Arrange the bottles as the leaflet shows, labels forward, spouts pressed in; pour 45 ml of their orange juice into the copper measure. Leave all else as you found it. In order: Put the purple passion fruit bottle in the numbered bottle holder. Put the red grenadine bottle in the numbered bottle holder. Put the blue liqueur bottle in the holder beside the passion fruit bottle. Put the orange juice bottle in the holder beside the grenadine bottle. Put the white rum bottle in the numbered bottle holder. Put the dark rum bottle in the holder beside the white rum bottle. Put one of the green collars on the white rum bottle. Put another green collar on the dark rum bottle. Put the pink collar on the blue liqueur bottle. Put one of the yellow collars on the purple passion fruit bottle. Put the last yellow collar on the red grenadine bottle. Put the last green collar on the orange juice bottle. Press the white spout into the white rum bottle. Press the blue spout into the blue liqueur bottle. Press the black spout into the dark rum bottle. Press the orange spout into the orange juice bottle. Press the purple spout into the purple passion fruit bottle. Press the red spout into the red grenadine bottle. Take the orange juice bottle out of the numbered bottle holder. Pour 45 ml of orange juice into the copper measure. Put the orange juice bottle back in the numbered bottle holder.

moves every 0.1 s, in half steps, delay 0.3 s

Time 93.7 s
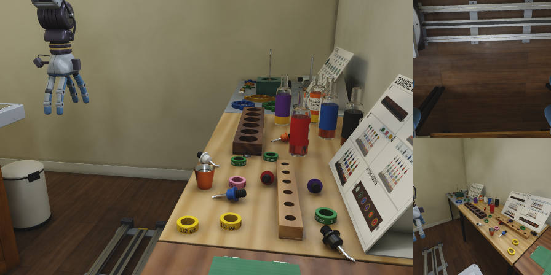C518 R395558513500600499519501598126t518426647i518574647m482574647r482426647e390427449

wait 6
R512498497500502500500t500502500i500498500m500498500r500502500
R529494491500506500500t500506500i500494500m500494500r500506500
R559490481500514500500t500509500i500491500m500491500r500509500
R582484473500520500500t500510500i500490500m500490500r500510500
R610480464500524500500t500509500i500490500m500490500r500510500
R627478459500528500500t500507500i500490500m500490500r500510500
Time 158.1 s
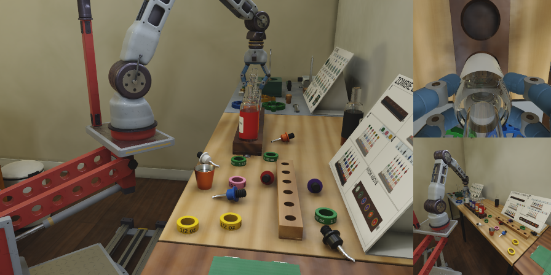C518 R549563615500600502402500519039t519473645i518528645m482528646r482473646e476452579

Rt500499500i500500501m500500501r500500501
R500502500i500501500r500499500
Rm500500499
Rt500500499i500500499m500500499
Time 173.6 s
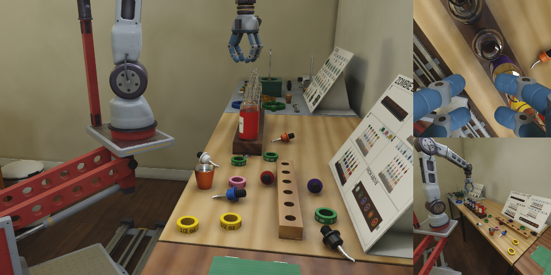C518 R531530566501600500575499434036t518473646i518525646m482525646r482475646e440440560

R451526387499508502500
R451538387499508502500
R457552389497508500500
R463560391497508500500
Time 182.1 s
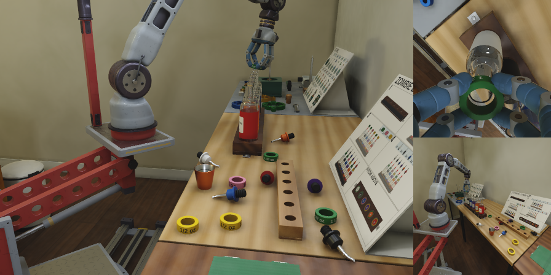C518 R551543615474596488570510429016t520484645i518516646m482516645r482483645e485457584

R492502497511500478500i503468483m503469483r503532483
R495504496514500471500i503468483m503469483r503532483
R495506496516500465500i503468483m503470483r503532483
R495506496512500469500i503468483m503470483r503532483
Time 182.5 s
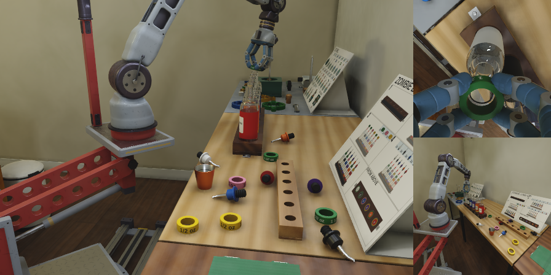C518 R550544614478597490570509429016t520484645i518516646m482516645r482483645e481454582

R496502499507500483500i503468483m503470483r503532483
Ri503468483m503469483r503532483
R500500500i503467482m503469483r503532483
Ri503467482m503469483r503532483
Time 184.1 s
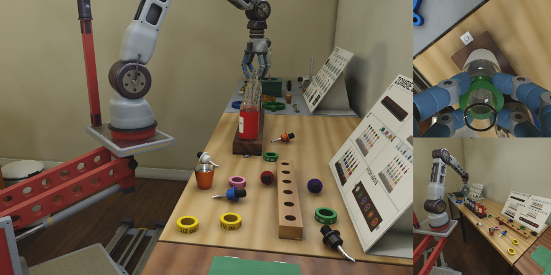C518 R550554614500600500571500430016t520484645i518516646m482516645r482483645e473450578

Rt499500500
Rt499499500i500501500m500501500r500500499
Rt499497500i500503500m500503500r500497500
Rt499496499i500503500m500504500
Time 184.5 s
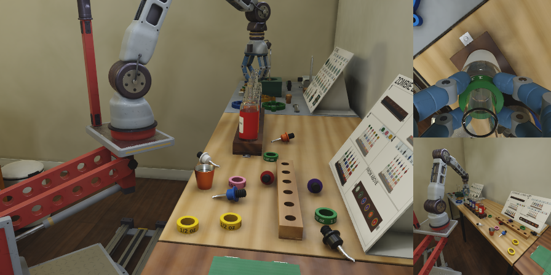C518 R550555614500600500571500430021t521482646i518518646m482518646r482480646e473450578

Ri500503500r500497500
Ri500501500m500501500r500499500
Rt500500501i500501500m500501500
Rt500499501i500501500
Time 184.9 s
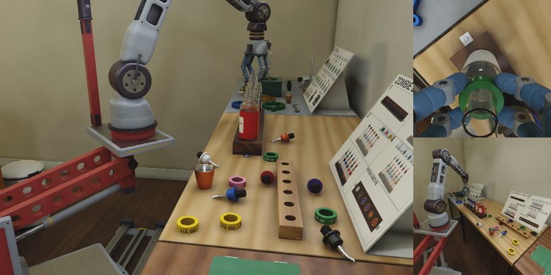C518 R550555614500600500571500430027t519478645i518521646m482521646r482478646e473450578

Rt499499501i500502500m500502501r500499501
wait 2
R500478500t500496500i500504500m500504500r500496500
R500456497500502500500t500494500i500505500m500505500r500495500
R504428488501506498500
R510420473500512500500
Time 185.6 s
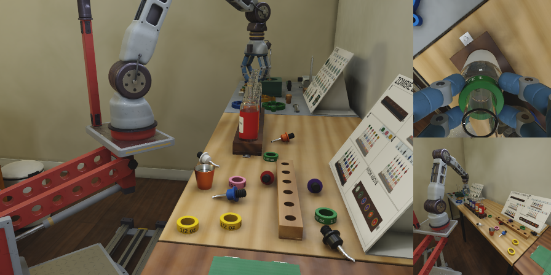C518 R550554614499600500571500430033t518476646i518525646m482524647r482475647e473450578

R522436439500526500500
R534470406499540502500
R539490385500548500500
R539498382500550500500
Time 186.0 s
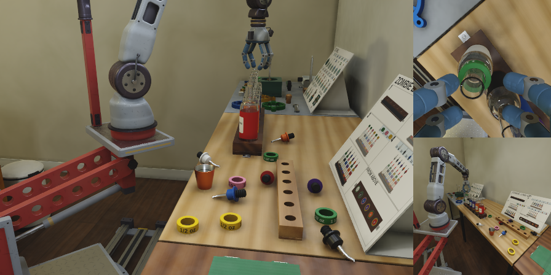C518 R552540609500600500564500423042t518471646i518529646m482528647r482471647e469447574

R532508382500550500500
R526518383499548502500
R514528386497544500500
R507538389498540499500
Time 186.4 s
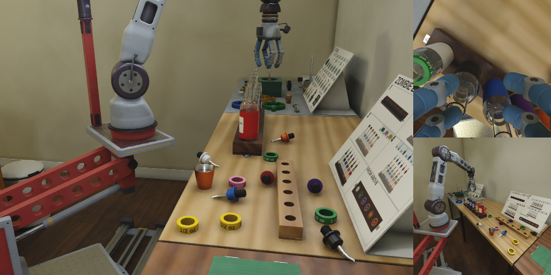C518 R559539585500600501535501406042t518471646i518529646m482529647r482471647e471448567

R496550390498538499500
R490560391500538500500
R483564394499536502500
R479564393497536500500
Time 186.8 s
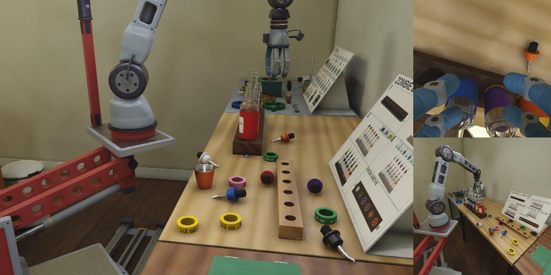C518 R561546562500600501506501400042t518471646i518529646m482529647r482471647e474448560

R476562394498536499500
R475560392498536499500
R474560390500538500500
R473556391497538500500
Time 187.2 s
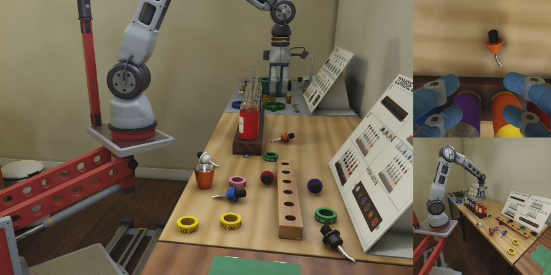C518 R557559541500600501480501402042t518471646i518529646m482529647r482471647e476450553

R470554389497538500500
R470550392498538499500
R471544400500536500500
R474538417500532500500
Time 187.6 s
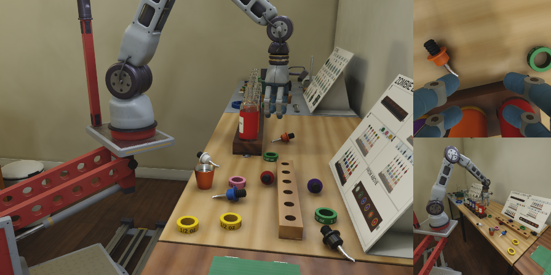C518 R552571519500600501455500411042t518471646i518529646m482529647r482471647e480452543

R481528441497522500500
R487516463497514500500
R495506484
hold
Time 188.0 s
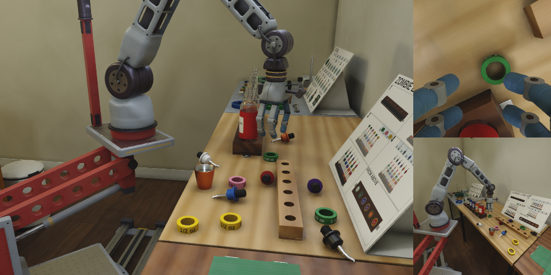C518 R547578501500600501436501423042t518471646i518529646m482529647r482471647e482456534

hold
hold
R500518500
R500540500
R500560500
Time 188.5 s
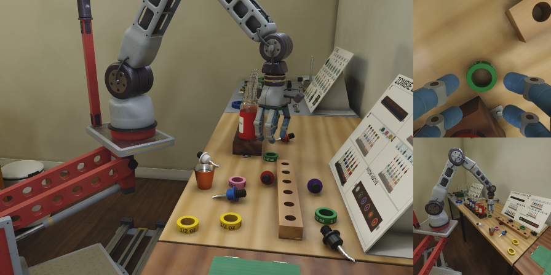C518 R546579499500600500435500424042t518471646i518529646m482529647r482471647e482456533

R500562500
R500554500
R500538500
R500520500
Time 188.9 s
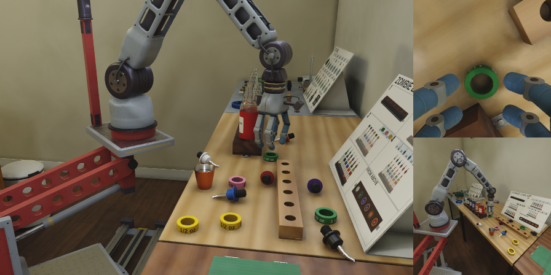C518 R546588499500600500435500424042t518471646i518529646m482529647r482471647e488460530

hold
hold
Rt500501500i500499500m500498500r500502500
Rt500505500i500495500m500495500r500505500
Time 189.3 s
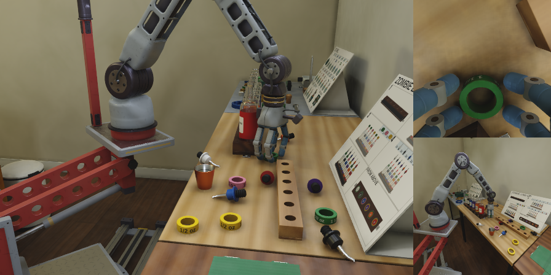C518 R546595499500600500435500424042t518471646i518529646m482529647r482471647e490462529

Rt500508500i500492500m500491500r500508500
Rt500510500i500490500m500489500r500510500
Rt500504500i500496500m500495500r500505500
Rt500500501i500499500m500499500r500501500
Rt500513495i500480493m500480492r500520492
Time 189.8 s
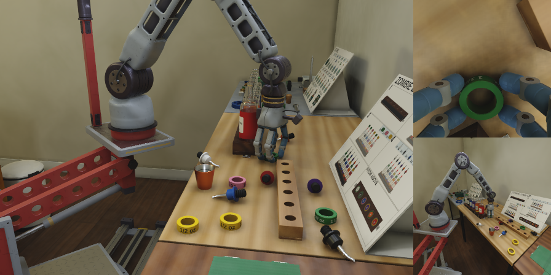C518 R546594499500600500435500424028t518478646i518522647m482521647r482478647e490462529

Rt500527487i500463480m500462479r500538480
Rt500535479i500453468m500453467r500548467
Rt499532481i500457471m500457470r500543471
Rm500458472
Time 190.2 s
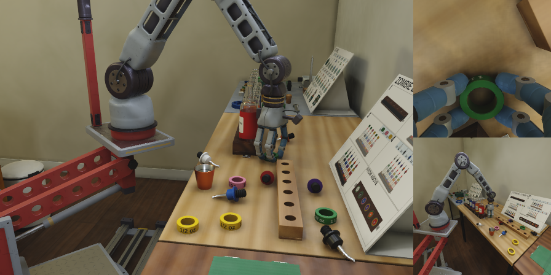C518 R546594499500600500435500424020t520482646i518517645m482516645r482483645e490462529

hold
hold
R503464512500494500500
R510428530500486500500
R519412559500472500500
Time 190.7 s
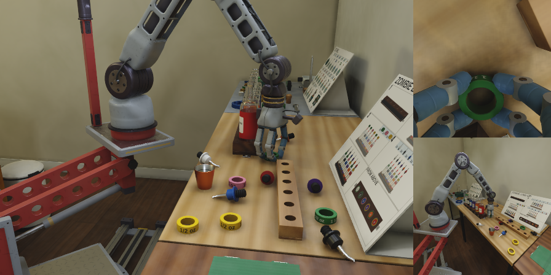C518 R546594499500600500435500424018t521483645i518517645m482515645r482483645e490462529

R528424584500462500500
R531426600500456500500
R529426603500454500500
R529428603502454501500
